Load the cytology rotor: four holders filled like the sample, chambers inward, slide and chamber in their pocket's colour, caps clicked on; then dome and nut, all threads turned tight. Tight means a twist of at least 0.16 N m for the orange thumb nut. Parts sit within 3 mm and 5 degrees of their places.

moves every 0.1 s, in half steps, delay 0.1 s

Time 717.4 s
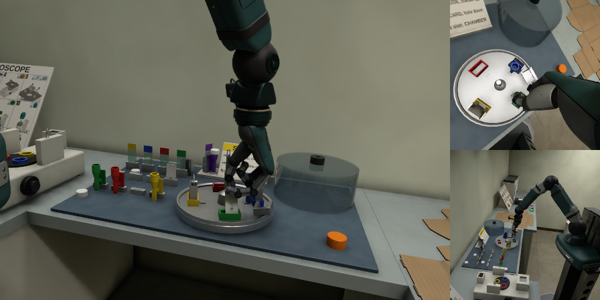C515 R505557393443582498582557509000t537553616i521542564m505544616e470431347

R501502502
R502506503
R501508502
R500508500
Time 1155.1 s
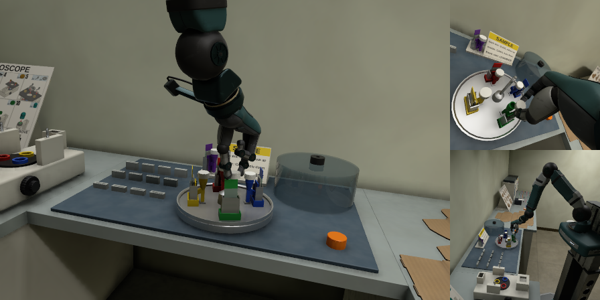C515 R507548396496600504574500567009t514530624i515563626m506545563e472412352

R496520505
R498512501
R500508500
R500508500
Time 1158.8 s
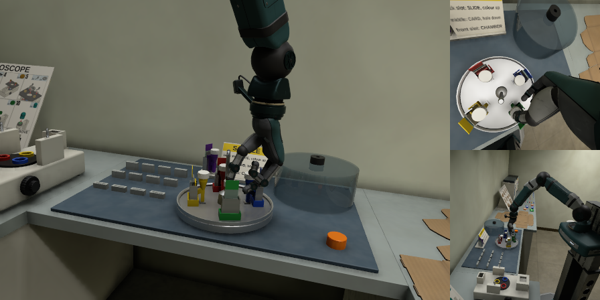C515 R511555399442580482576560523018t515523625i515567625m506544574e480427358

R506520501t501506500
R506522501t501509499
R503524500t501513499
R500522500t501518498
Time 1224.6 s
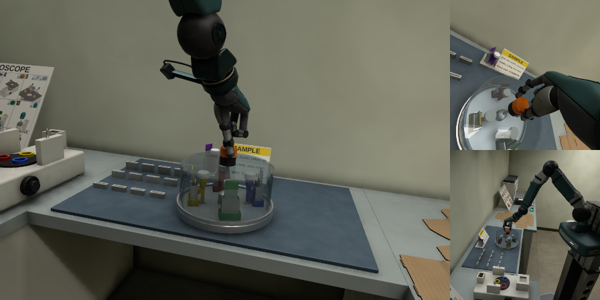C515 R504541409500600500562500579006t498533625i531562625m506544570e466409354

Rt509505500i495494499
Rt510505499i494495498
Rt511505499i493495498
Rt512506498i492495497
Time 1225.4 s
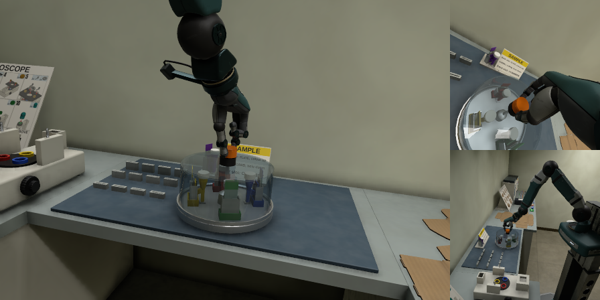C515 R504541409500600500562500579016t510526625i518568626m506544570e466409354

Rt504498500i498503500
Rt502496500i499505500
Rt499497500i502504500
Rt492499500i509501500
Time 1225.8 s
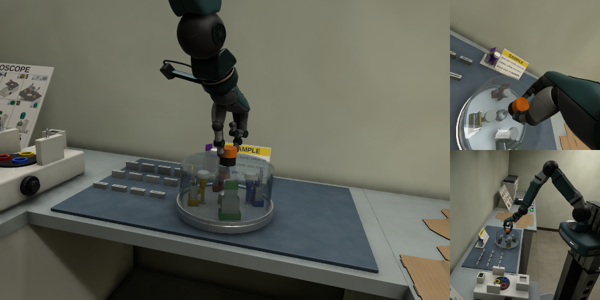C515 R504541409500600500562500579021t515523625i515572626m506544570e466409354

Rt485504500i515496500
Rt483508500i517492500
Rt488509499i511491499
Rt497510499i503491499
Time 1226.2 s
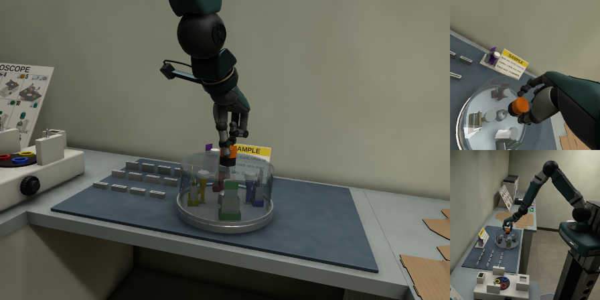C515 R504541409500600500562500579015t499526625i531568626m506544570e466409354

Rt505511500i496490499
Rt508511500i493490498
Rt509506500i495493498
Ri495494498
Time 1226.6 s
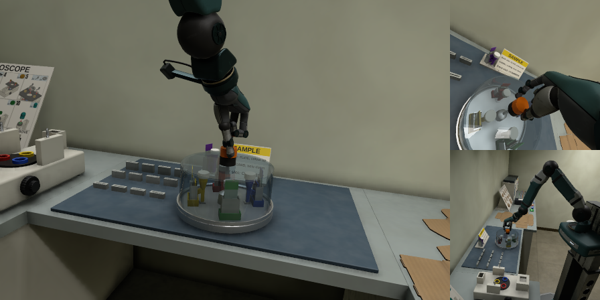C515 R504541409500600500562500579006t498532625i531562626m506544570e466409354

Rt510505499i494495498
Rt511505499i493495498
Rt512505499i492495498
Rt513506499i492495498
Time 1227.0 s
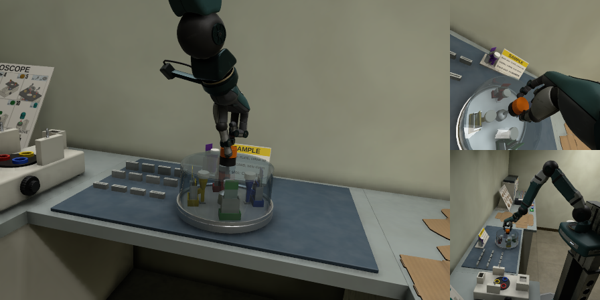C515 R504541409500600500562500579011t502529625i527565626m506544570e466409354

Rt513507498i492494498
Rt512509498i493493498
Ri495491498
Rt504500499i496501499
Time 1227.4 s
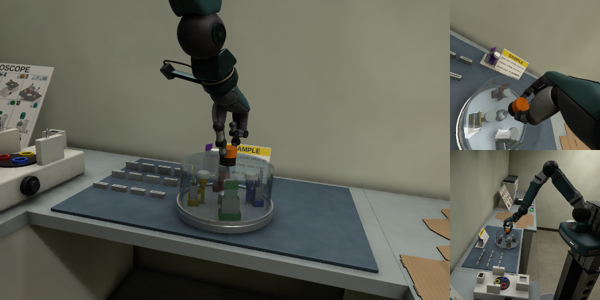C515 R504541409500600500562500579016t512525625i517568626m506544570e466409354

Rt502497499i498504499
R500500500t500496500i500504500
Rt495498500i506503500
Rt488502500i513499500
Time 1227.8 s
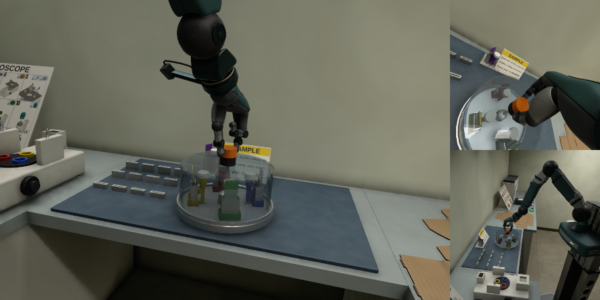C515 R504541409500600500562500579021t514522625i515572626m506544570e466409354

Rt483507500i517494500
Rt485509500i514492500
Rt493509500i506491500
Rt502511500i498490499
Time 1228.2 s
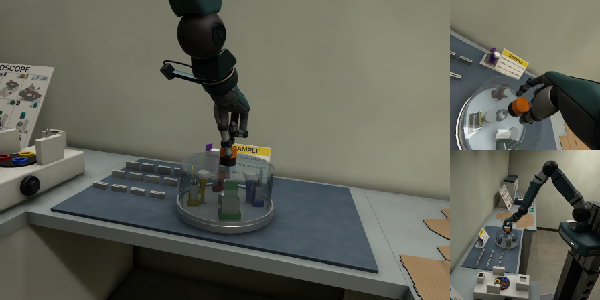C515 R504541409500600500562500579013t496527625i533567626m506544570e466409354

Rt508511500i494489498
Rt509507500
Rt509506500i495494498
Rt509505500i494495498
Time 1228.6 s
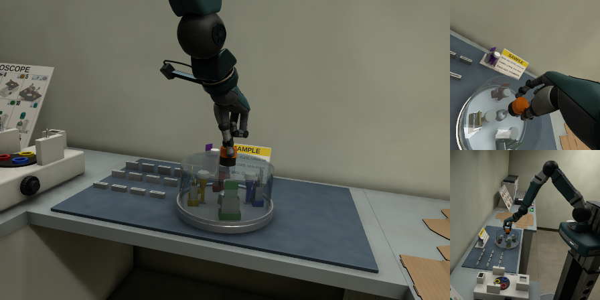C515 R504541409500600500562500579006t498532625i531562626m506544570e466409354

Rt510505499i493495498
Rt512505499i493496498
Rt513505499i492495498
Rt513506498i492494498
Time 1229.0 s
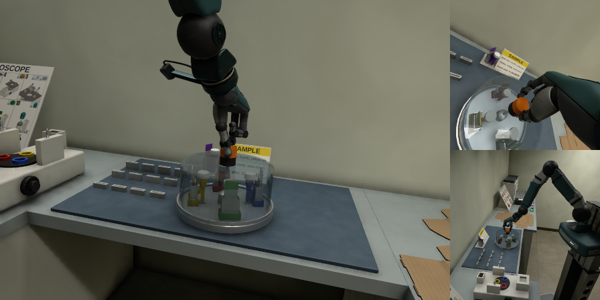C515 R504541409500600500562500579011t503529625i525565626m506544570e466409354

Rt513508498i493493498
Rt511510498i495492498
Rt506500500i496501500
Rt504498500i498504500
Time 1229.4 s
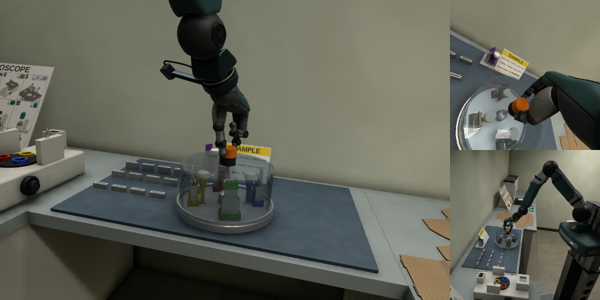C515 R504541409500600500562500579017t512525625i516568626m506544570e466409354

Rt502496499i499505499
Rt498497499i503503499
Rt490500500i510500500
Rt484505500i516495500
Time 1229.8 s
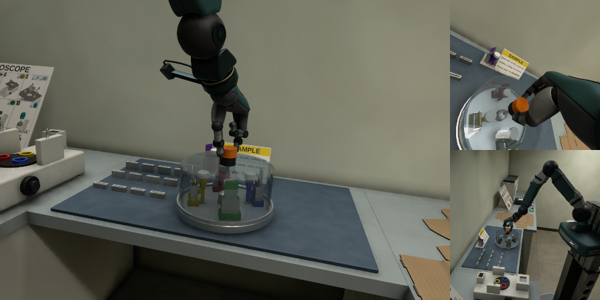C515 R504541409500600500562500579022t514521624i517573625m506544570e466409354

Rt483509500i516492500
Rt490510500i509491500
Rt499510499i501491499
Rt506511500i495490499
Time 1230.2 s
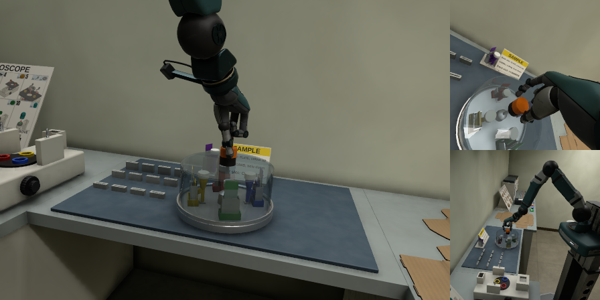C515 R504541409500600500562500579010t496529625i534565626m506544570e466409354

Rt508510500i494490498
Rt509506500i495494498
Rt509505500i495495498
Rt510505499i494496498
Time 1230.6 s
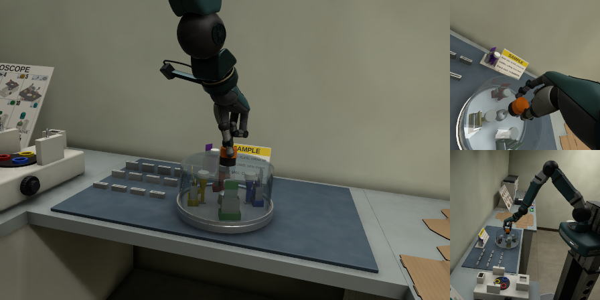C515 R504541409500600500562500579006t499532625i530562626m506544570e466409354

Rt511505499i493496498
Rt512505499i492496498
Rt513506498i492495498
Rt512507498i492494498
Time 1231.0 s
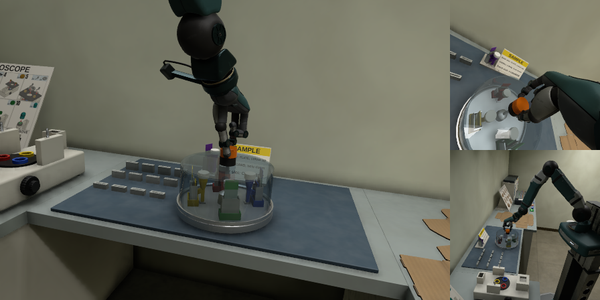C515 R504541409500600500562500579013t505528625i524566626m506544570e466409354

Rt511509498i494493498
Rt509510498i496492498
Rt504499500i497502500
Rt503496499i499505500
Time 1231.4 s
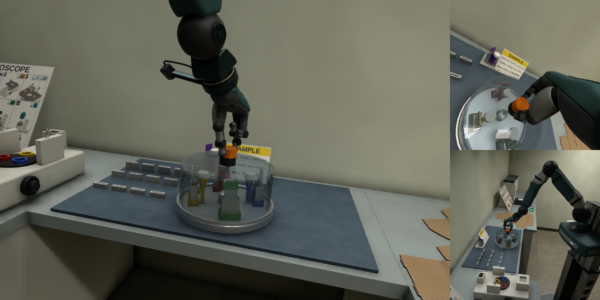C515 R504541409500600500562500579016t513525625i515568626m506544570e466409354

R500500500t500496499i501505500
Rt493498500i507502500
Rt486503500i514498500
Rt483507500i517493500
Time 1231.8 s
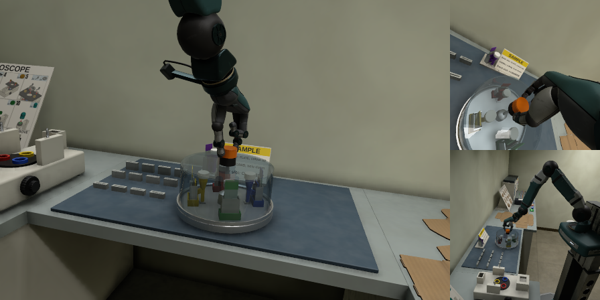C515 R504541409500600500562500579022t511521625i519573626m506544570e466409354

Rt487509500i512491500
Rt495510500i504491500
Rt503511500i497490499
Rt508511500i494490498
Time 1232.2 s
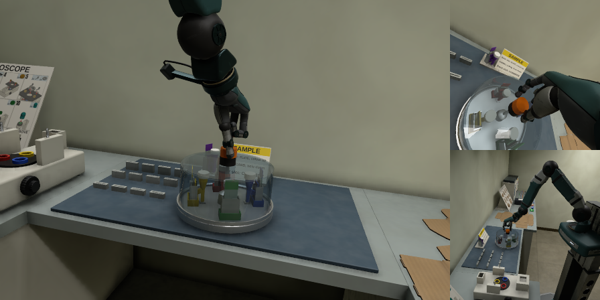C515 R504541409500600500562500579010t496529625i533564626m506544570e466409354

Rt509507500i495493498
Rt509506500i495494498
Rt509505500i494495498
Rt510505499i494495498
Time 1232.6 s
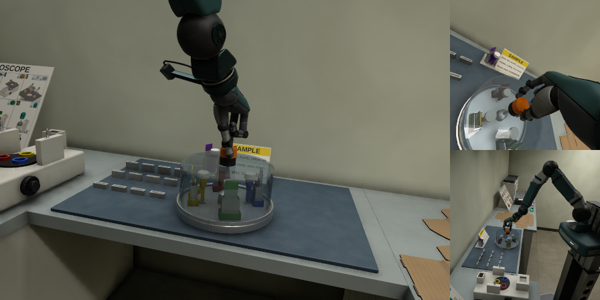C515 R504541409500600500562500579007t499531625i530562626m506544570e466409354

Rt511505499i493495498
Rt512506498i493495497
Rt512507498i493494497
Rt511508498i493493498
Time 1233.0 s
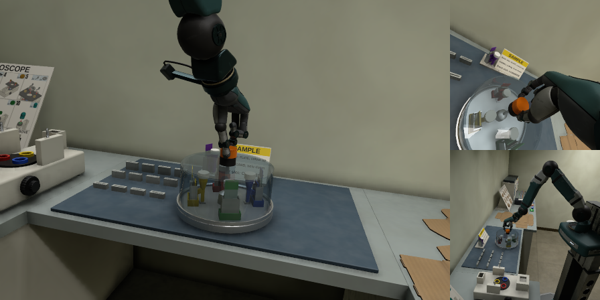C515 R504541409500600500562500579013t506527625i523566626m506544570e466409354

Rt510509498
Rt504499500i497502500
Rt502497500i499504500
Rt500496500i500505500
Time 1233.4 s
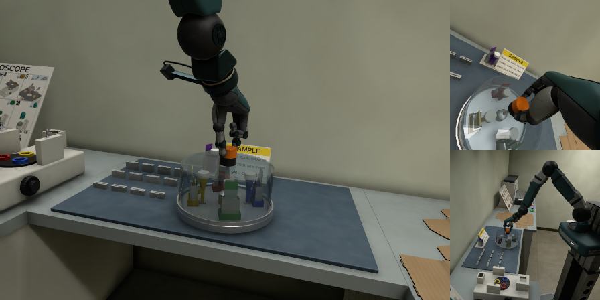C515 R504541409500600500562500579017t512525625i517569626m506544570e466409354

Rt496498500i504503500
Rt490501500i510499500
Rt485506500i514494500
Rt486508499i513492499
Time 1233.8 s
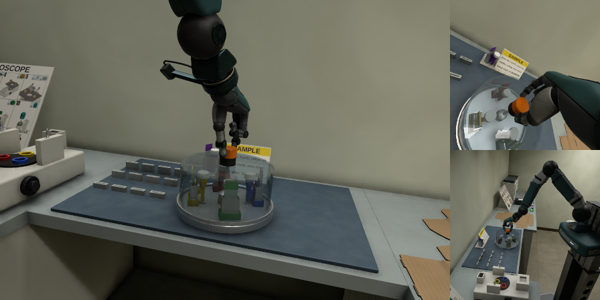C515 R504541409500600500562500579021t506522625i523572626m506544570e466409354

Rt493509499i507492499
Rt502510499i500491499
Rt508511500i495490499
Rt509507501i494492499
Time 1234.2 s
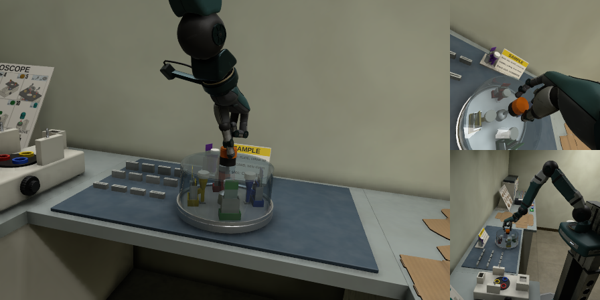C515 R504541409500600500562500579006t497532624i532562625m506544570e466409354

Rt508506500
Rt508506500
Ri496494498
Rt508506500
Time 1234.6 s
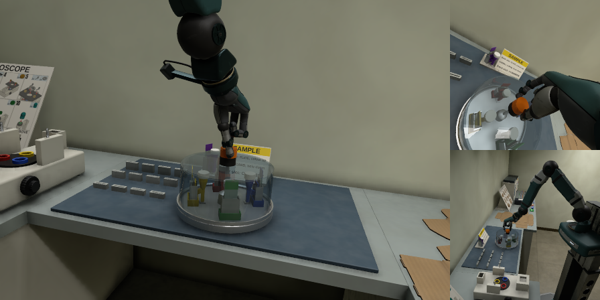C515 R504541409500600500562500579007t499532625i530562626m506544570e466409354

Rt509506500i496494498
Ri496494498
Rt509506499i496494498
Ri496494498
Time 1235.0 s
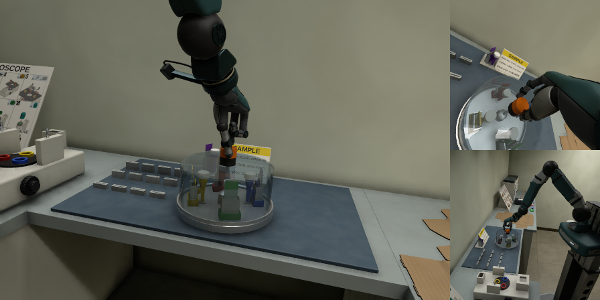C515 R504541409500600500562500579009t500530625i528564626m506544570e466409354

Rt502500500i499501500
Rt500499500i501503500
Rt498497500i503504500
Rt498498500
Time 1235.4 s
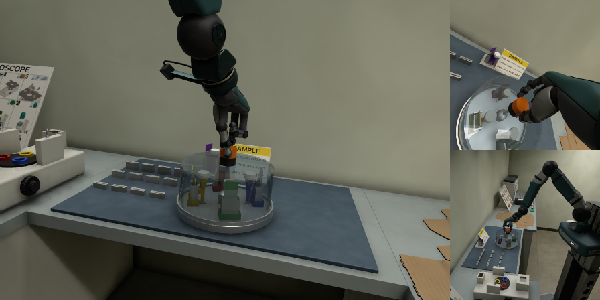C515 R504541409500600500562500579012t501528625i528566626m506544570e466409354

Rt497500500i504500500
Rt496502500i504498500
Rt496504500i504497500
Rt498504500i502496500
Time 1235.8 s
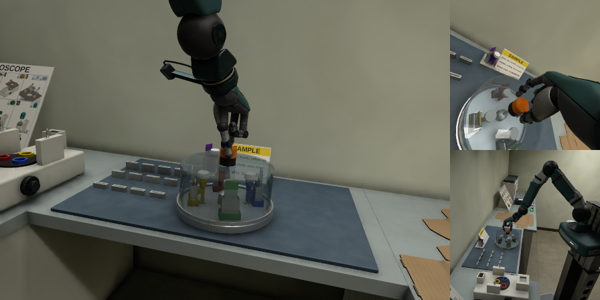C515 R504541409500600500562500579013t497527625i533567626m506544570e466409354

Rt502506500i498494499
Rt507509500i495491498
Rt508510500i493490498
Rt509506500i495494498
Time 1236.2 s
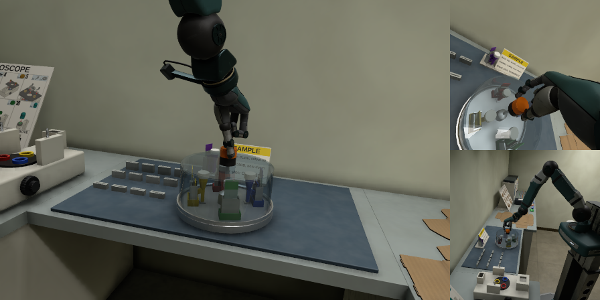C515 R504541409500600500562500579005t497533625i532561625m506544570e466409354

hold
Ri496494498
hold
hold
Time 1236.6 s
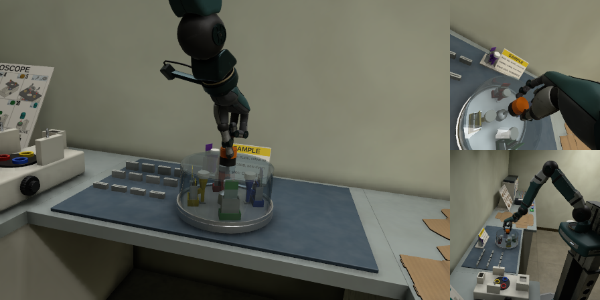C515 R504541409500600500562500579007t499531625i530562625m506544570e466409354

hold
Ri497494498
hold
Rt508507500
Rt505507499
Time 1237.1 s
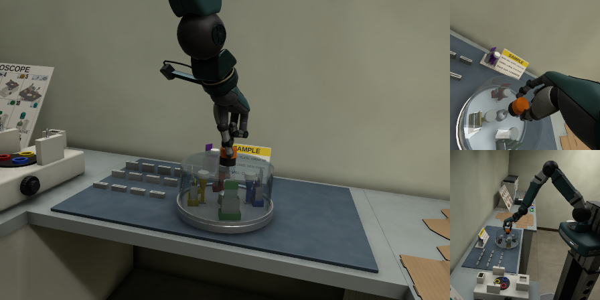C515 R504541409500600500562500579007t499531625i529563626m506544570e466409354

Rt501502500i501499500
Rt497498500i504503500
Rt498497500i503504500
Rt503495500i497507500
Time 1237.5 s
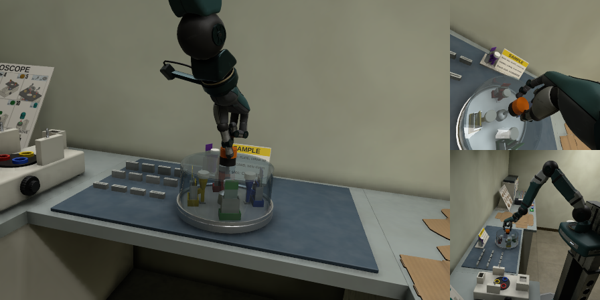C515 R504541409500600500562500579009t498530625i531563626m506544570e466409354

Rt511493500i490508500
Rt516493500i485507500
Rt499500500i501500500
Rt501500500i499500500m500500501
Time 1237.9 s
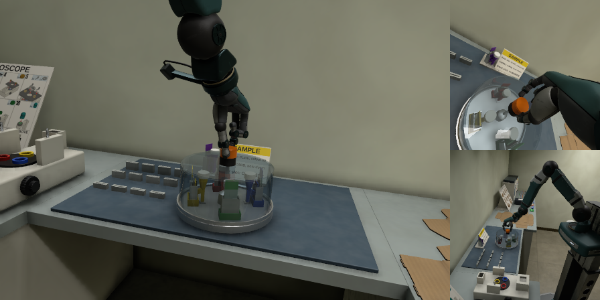C515 R504541409500600500562500579019t507524625i523572626m506544570e466409354

Rt506498500i495500500m500499504
Rt510496499
Rt507500500i493502500
Rt503508499i497496499
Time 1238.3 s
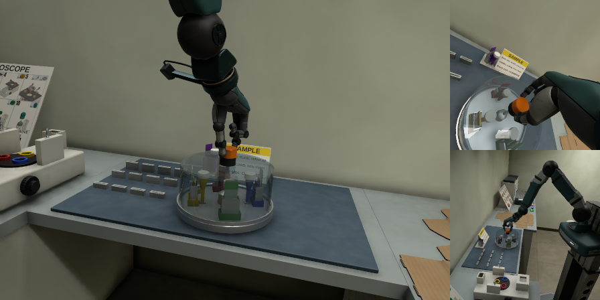C515 R504541409500600500562500579021t513522625i518573626m506544573e466409354

Rt501506500i499495500
Rt501501500i500494500
Rt500502500i500499500
Rt501507499i501496499m500500499
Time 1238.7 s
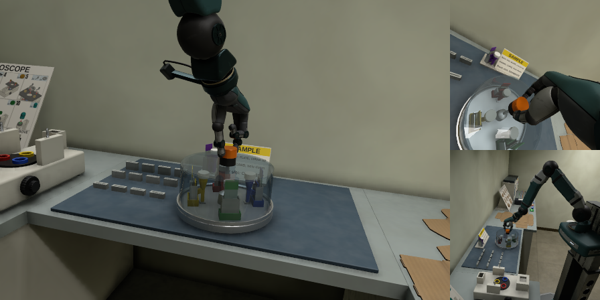C515 R504541409500600500562500579018t515524625i515570626m506543574e466409354

Rt501512497i501493498m500500497
Rt501513497i501491498
Ri501491498m500500497
Rt501512497i501489498m500500497
Rm500500497
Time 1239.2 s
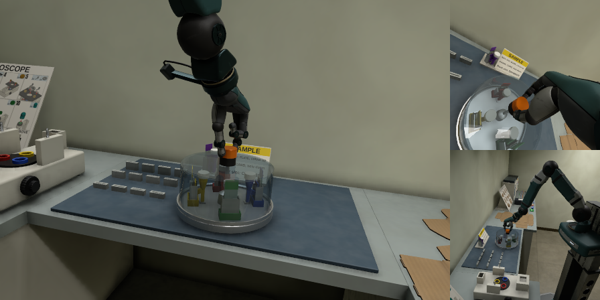C515 R504541409500600500562500579016t515526625i516570625m506544571e466409354

Rm500500497
hold
Rm500500497
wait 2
Rm500501497
hold
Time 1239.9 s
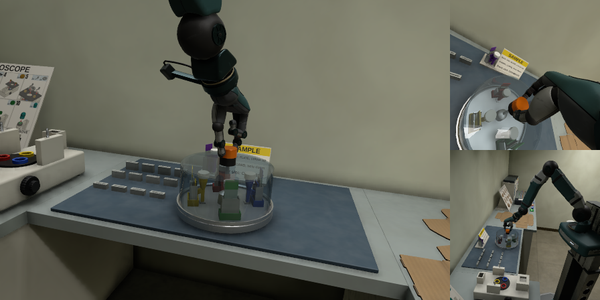C515 R504541409500600500562500579016t515526625i515569626m507544565e466409354

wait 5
Rt501509498i501491498m500500501
Rt500499500i500501500m500500502
Rt499495500i500505500m500500503
Rt494497500i505504500
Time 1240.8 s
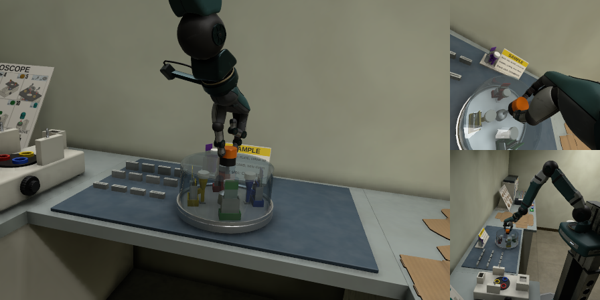C515 R504541409500600500562500579017t515525625i515569626m507545564e466409354

Rt488501500i512500500m500500502
Rt483506500i517494500m500500502
Rt485509500i515492500
Rt493510500i507491500m500500502
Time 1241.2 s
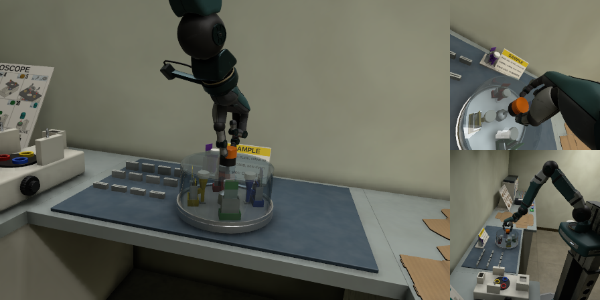C515 R504541409500600500562500579019t504523625i526571626m507545567e466409354

Rt502512500i498489499
Rt509513499i493487497
Rt511509500m500500501
Rt511507500i494493498
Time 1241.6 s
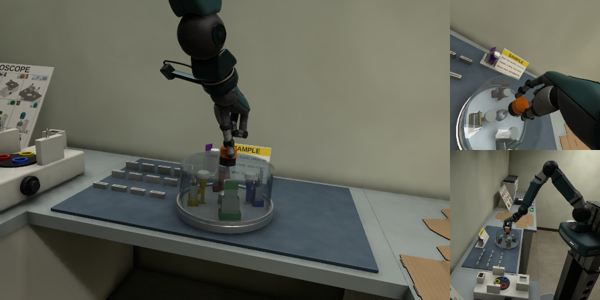C515 R504541409500600500562500579005t497533625i532561626m506544568e466409354

Rt512506500i494493498
Rt512507499i492494497
Rt513507498i492494497
Rt514508497i491493496m500500501
